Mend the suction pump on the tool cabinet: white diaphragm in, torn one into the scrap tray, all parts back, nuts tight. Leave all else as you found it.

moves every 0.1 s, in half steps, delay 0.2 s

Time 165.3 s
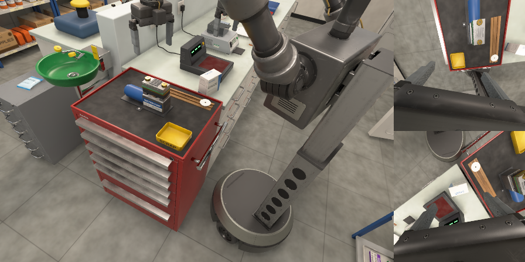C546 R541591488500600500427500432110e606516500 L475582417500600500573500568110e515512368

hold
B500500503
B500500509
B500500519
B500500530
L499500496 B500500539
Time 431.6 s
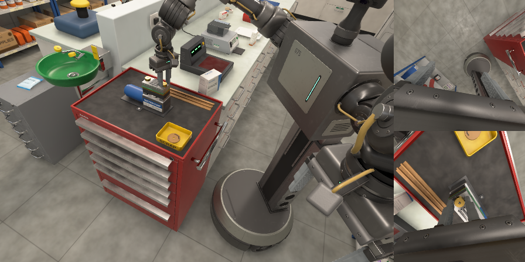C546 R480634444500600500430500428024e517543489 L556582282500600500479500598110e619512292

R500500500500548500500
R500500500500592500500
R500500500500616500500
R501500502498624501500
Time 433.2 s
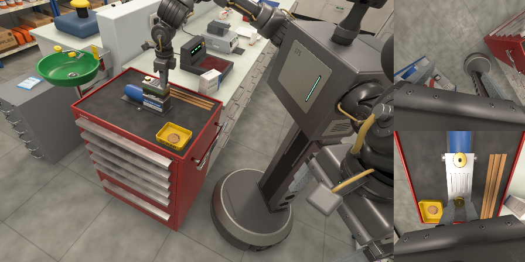C546 R480634444500600500542500591024e515548492 L556582282500600500479500598110e619512292

R500498500500622500500e501498502
R500498500500620500500e501496502
R500498500500620500500e501498502
R500498500500622500500e501498502
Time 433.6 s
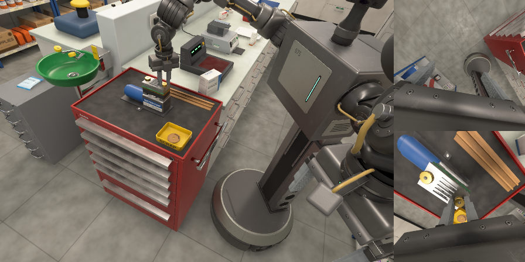C546 R480634444500600500597500525024e515548491 L556582282500600500479500598110e619512292

R500498500500624500500e501500502
R500498500500624500500e499502503
R501498502499624498500e501500502
R501498502499614498500
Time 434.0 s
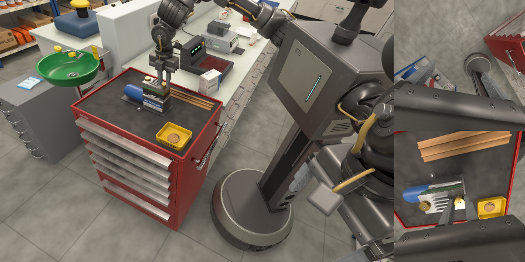C546 R480634444499600500582501442024e515548491 L556582282500600500479500598110e619512292

R501498502499574498500
hold
hold
R501498502498500501500
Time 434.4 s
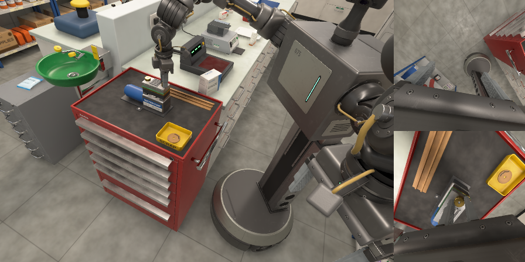C546 R480634444500600500530500405024e515549492 L556582282500600500479500598110e619512292

hold
hold
R501498502499500498510
hold
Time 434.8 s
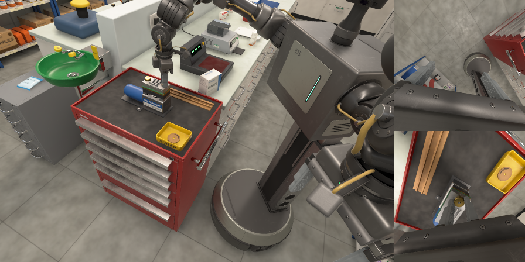C546 R480634444499600500530500404024e515549492 L556582282500600500479500598110e619512292

hold
hold
R500502500500492500500
R500502500500452500500e504488495
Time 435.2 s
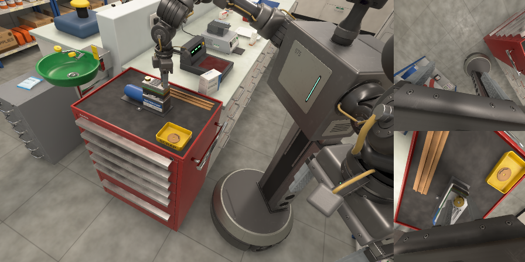C546 R480634444500600500529500404034e515549492 L557582282500600500479500598110e619512292

R499500498500408500500
R499500498500384500500
R502500499500378500500e509476492
R500500500500378500500
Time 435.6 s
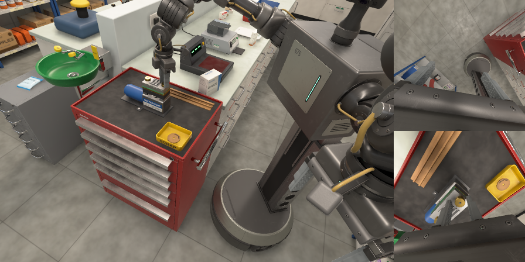C546 R480634444500600500567500426034e516547491 L556582282500600500479500598110e619512292

R500500500500378500500e505488497
R500500500500378500500
R501500502500378500500e501502504
R500500500498378501500
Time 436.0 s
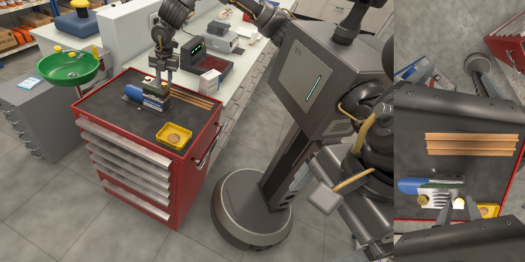C546 R480634444500600500600500503034e517543489 L556582282500600500479500598110e619512292

R500500500500378500500e499502503
R500500500500378500500e500502500
R500500500500376500500e498504501
R500500500500378500500
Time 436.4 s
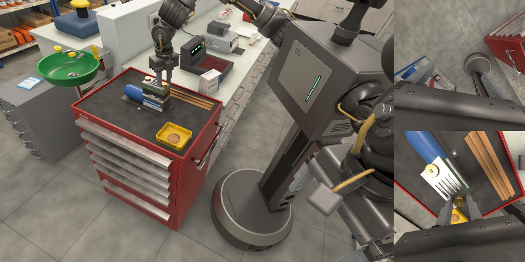C546 R480634444500600500562500579034e517544490 L556582282500600500479500598110e619512292

R500500500500380500500e500498500
R500500500500380500500e499502503
R500500500498378501500
R494500499498378501500e499502503
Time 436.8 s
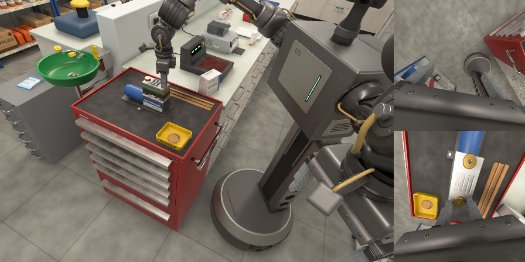C546 R480634444501600500479500598034e517543490 L556582282500600500479500598110e619512292

R497502499500376500500
R500502500500378500500e498504501
R500500500501378502500
R500500500500378500500e499504503
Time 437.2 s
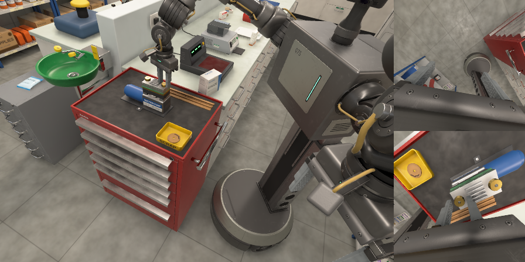C546 R480634444500600500412500547033e517543490 L556582282500600500479500598110e619512292

R500500500500378500500
R500500500500378500500e498506504
R500500500500386500466
R500500500500426500500
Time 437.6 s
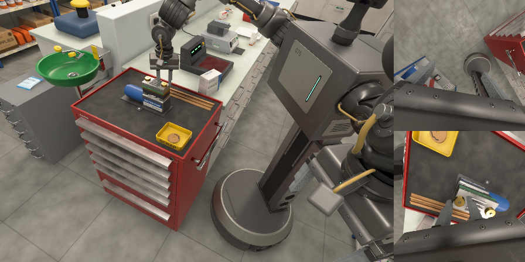C546 R480634444500600500404500472033e517543490 L556582282500600500479500598110e619512292

R500500500500470500500
hold
R502500499500508500500
R502500499500550500500
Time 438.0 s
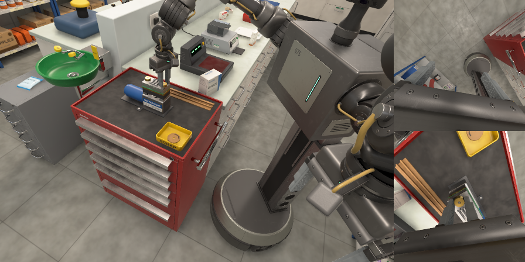C546 R480634444500600500432500426024e517543490 L556582282500600500479500598110e619512292

R502500499500594500500
R502500499499618498500
R502500499499622498500
R502498499500624500500
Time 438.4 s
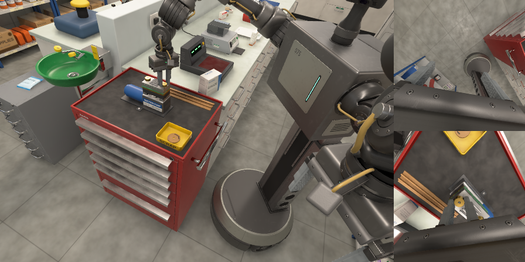C546 R480634444500600500408500462024e516546491 L556582282500600500479500598110e619512292

R500498500500624500500e498504501
R500498500499622498500
R500498500497622499500e502494499
R500500500497622499500
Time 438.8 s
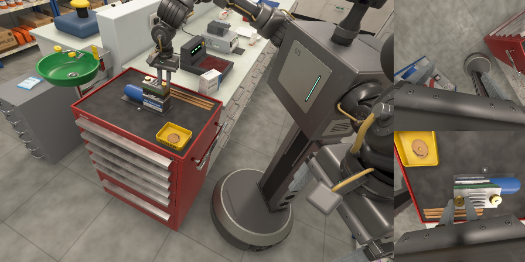C546 R480634444500600500412499547024e515548492 L556582282500600500479500598110e619512292

R500500500500622500500e502496499
R500498500499622498500e502496499
R500498500499622498500e502494499
R500498500500622500500e499502503
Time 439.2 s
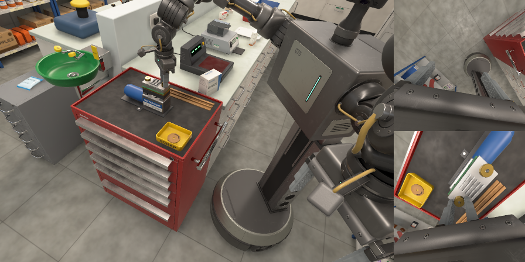C546 R480634444499600500468500595023e515548492 L556582282500600500479500598110e619512292

R500498500500624500500e501498502
R500498500500622500500
R500498500500622500500e501498502
R501498502500622500500e501498502
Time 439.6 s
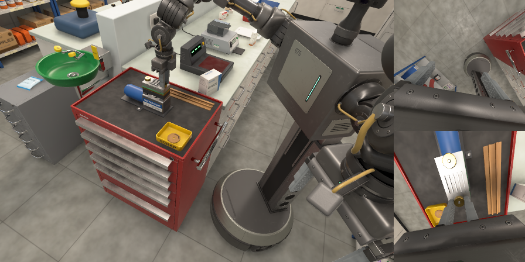C546 R480634444500600500562500579023e515548492 L556582282500600500479500598110e619512292

R501498502500620500500e503494501
R501498502500620500500e501500502
R501498502500622500500e502496499
R501498502500624500500e500500500
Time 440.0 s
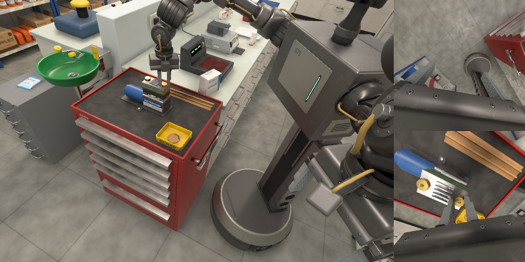C546 R480634444500600500600500505023e515548492 L556582282500600500479500598110e619512292

R501498502500618500500e502496499
R501498502499592498500
R501498502499560498500e500500500
R501498502499544498500
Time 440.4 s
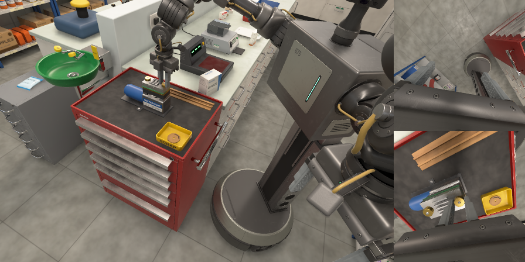C546 R480634444499600500576501435023e515548492 L556582282500600500479500598110e619512292

R501498502499542498500
R501498502499540498500
R501498502499538498510
R501498502500524500500
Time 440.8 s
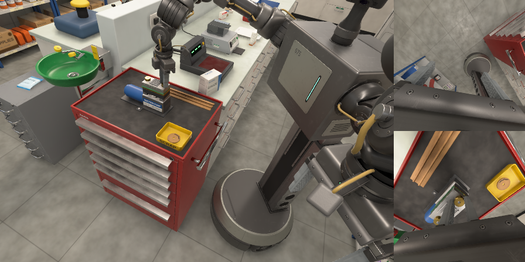C546 R480634444500600500543500410023e515549492 L556582282500600500479500598110e619512292

hold
R501498502
R499500506500492500500
R499502503499452498500
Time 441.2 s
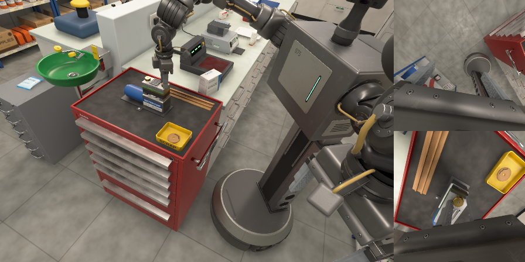C546 R480634443500600500529501404033e515550492 L557582282500600500479500598110e619512292

R500500500500408500500e507480495
R498500497498382501500
R491500494498376501500
R491504494500374500500e510476486 L495504496
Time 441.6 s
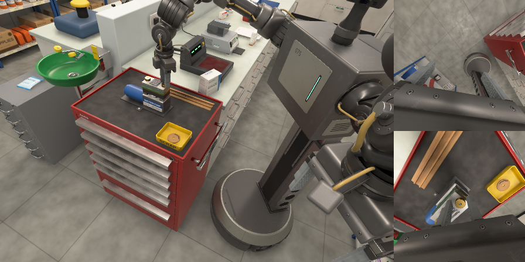C546 R481634445501600500557500418033e515548492 L557582282500600500479500598110e619512292

R495502496501376502500e509480489
R502500499500376500500 L501498502
R503500501500376500500e499502503
R501500502500378500500
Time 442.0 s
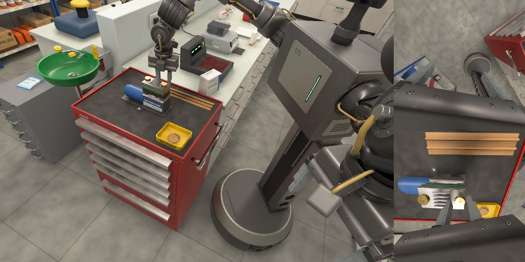C546 R479634444500600500600500504033e517543489 L556582282500600500479500598110e619512292

R498502501500380500500e498504504
R500500500500380500500
R502500499500380500500e499502503
R503498501500378500500
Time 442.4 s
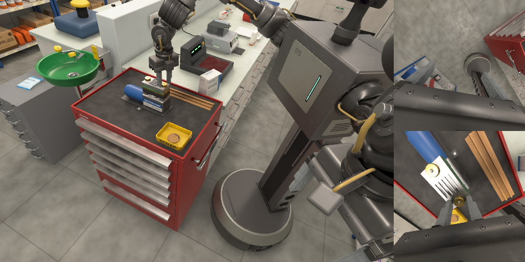C546 R480634444500600500561500579033e517543490 L556582282500600500479500598110e619512292

R500500500500378500500e499504503
R498500501498378501500
R498500501500378500500e499504503
R498500501500378500500
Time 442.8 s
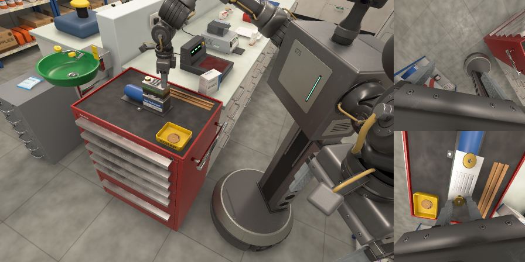C546 R480634444500600500490500599033e517543489 L557582282500600500479500598110e619512292

R500500500500378500500e498502501
R500500500500378500500e499502503
R500500500500378500500e499502503
R500500500500378500500e500500500
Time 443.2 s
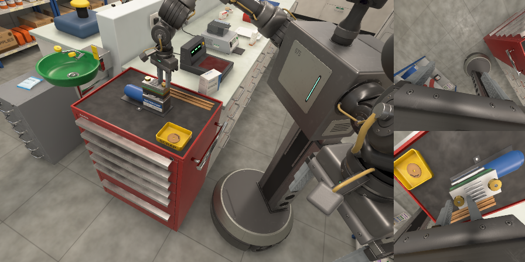C546 R480634444500600500417500556033e517543490 L556582282500600500479500598110e619512292

R500500500500378500500e500498500
R500502500500380500500
R500500500500386500500
R502500499500426500500
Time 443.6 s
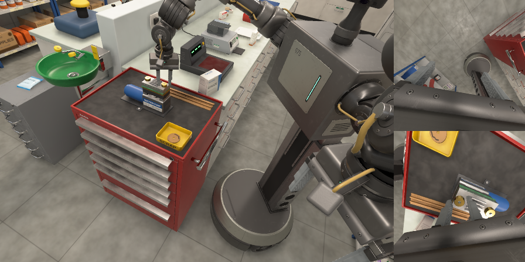C546 R480634444500600500407500463033e517543489 L556582282500600500479500598110e619512292

R502498499500472500500
hold
hold
hold
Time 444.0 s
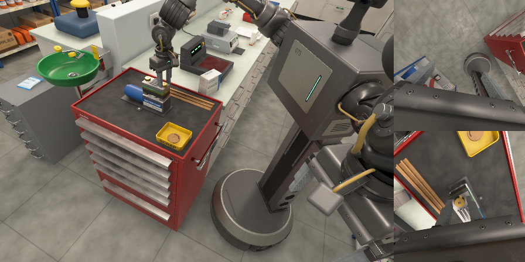C546 R480634443500600500432500426033e518541489 L556582282500600500479500598110e619512292

hold
R500500500500500500466
R500500500500508500500
R498500501500548500500
R500500500500594500500
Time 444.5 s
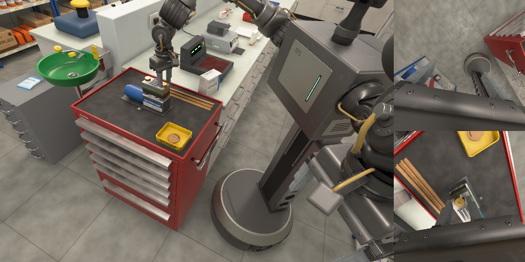C546 R480634444500600500432500427029e518541489 L556582282500600500479500598110e619512292

R500500500500618500500
R501500502500622500500
R501500502500620500500
R501500502500622500500
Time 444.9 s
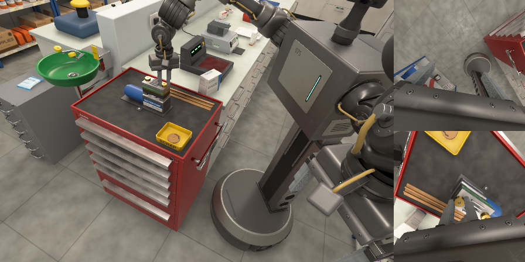C546 R480634444500600500404500473023e517544490 L556582282500600500479500598110e619512292

R501500502500622500500e498506501
R501500502500622500500
R501500502500622500500e502496499
R501500502500624500500
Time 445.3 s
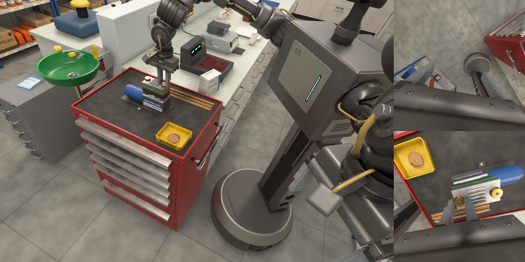C546 R480634444500600500423500564023e515548492 L556582282500600500479500598110e619512292

R501500502500620500500e502496499
R501500502500622500500e502498499
R501500502500622500500e501498502
R501500502500622500500e499502503
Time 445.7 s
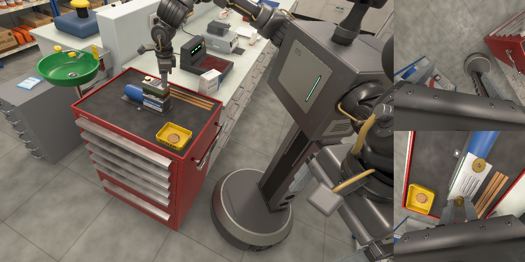C546 R480634444500600500490500599023e515548492 L556582282500600500479500598110e619512292

R500500500500622500500e501498502
R500500500500620500500e501500502
R500498500500620500500e501498502
R500498500498622501500e501498502
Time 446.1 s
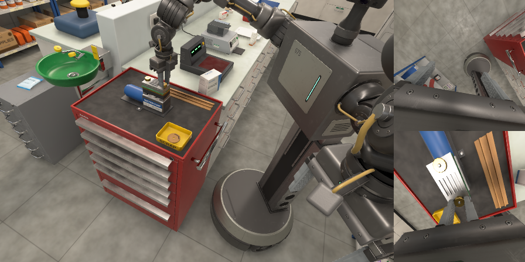C546 R480634444500600500577500564023e515548491 L556582282500600500479500598110e619512292

R500498500498622501500e501498502
R500498500500620500500e501498502
R500498500500622500500e500498500
R500498500500624500500e501498502
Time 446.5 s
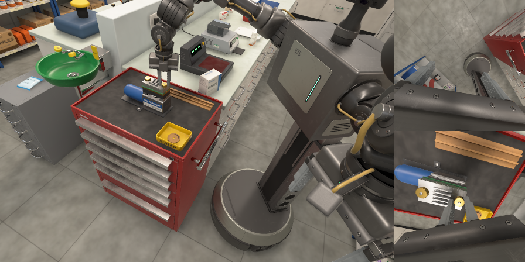C546 R480634444500600500598500482023e515548491 L556582282500600500479500598110e619512292

R500498500499622498500
R500498500499614498510e501500502
R500498500500572500500
R500498500500530500500
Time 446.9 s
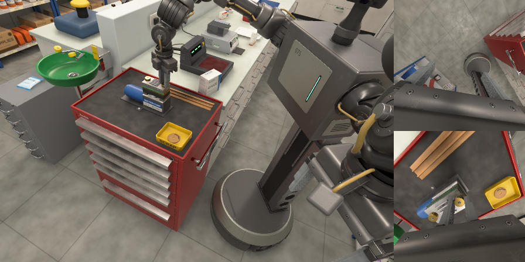C546 R480634444500600500558500419023e515549492 L556582282500600500479500598110e619512292

hold
R501502502500492500500
R501502502500450500500e506488501
R500500500500406500500
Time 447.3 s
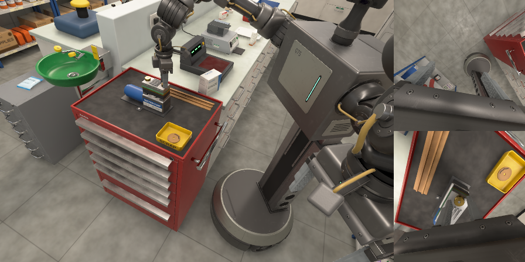C546 R480634444500600500529500404033e515548491 L556582282500600500479500598110e619512292

R500500500500384500500e509476492
R500500500500378500500
R500500500500378500500e505490497
R500500500500380500500
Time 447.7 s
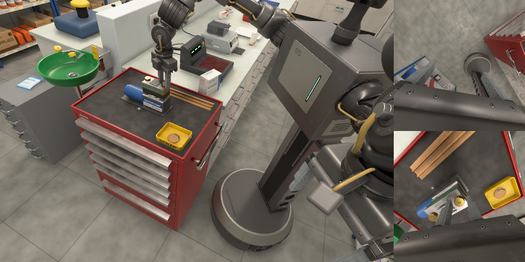C546 R480634444500600500582500442033e517544490 L556582282500600500479500598110e619512292

R500500500500380500500e501500502
R500500500500378500500
R500500500500378500500e498502501
R500500500500378500500e497506502
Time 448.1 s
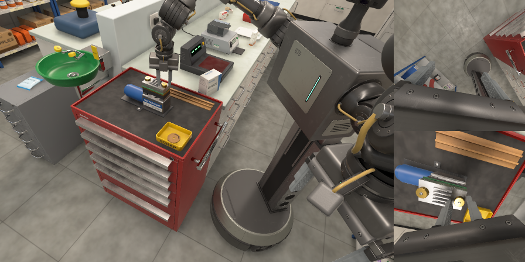C546 R480634444500600500599500514033e517543490 L556582282500600500479500598110e619512292

R500500500500378500500
R500500500500378500500e500500500
R500498500501378502500
R500500500500380500500e498506504
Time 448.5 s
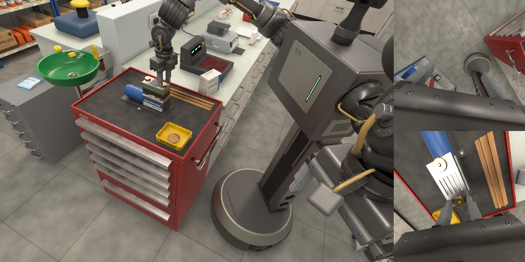C546 R480634444500600500552500585033e517543490 L556582282500600500479500598110e619512292

R500500500500378500500
R500500500500380500500e499504503
R500500500500378500500
R500500500500378500500e499504503
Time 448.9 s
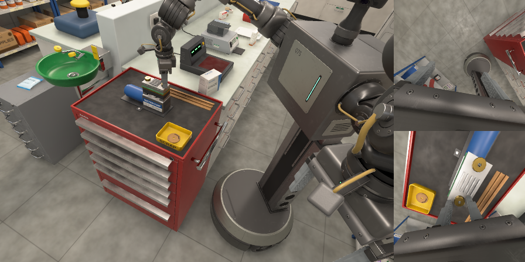C546 R480634444500600500459500591033e517543489 L556582282500600500479500598110e619512292

R500500500500376500500
R501500502500376500500e498504504
R500500500500378500500
R500500500500378500500e498504504
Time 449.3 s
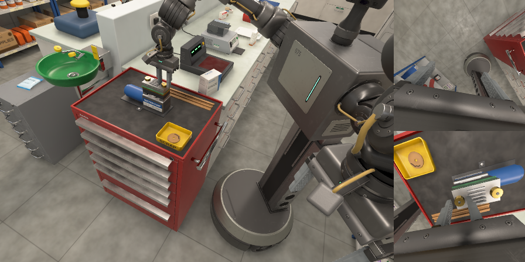C546 R480634444500600500404500527033e517543489 L556582282500600500479500598110e619512292

R500500500500378500500
R500500500500386500500
R500500500500426500500
R500498500500472500500
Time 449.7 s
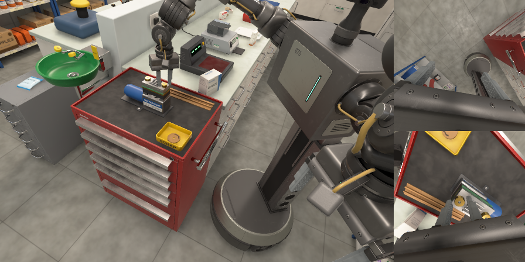C546 R480634444500600500412500453033e517543490 L556582282500600500479500598110e619512292

hold
hold
hold
hold
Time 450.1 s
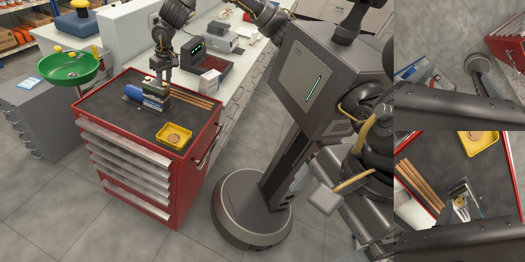C546 R480634444500600500432500427033e518541489 L556582282500600500479500598110e619512292

R500500500500500500466
R500500500500506500500
R501500502500544500500
R500500500500586500500
R500500500500608500500
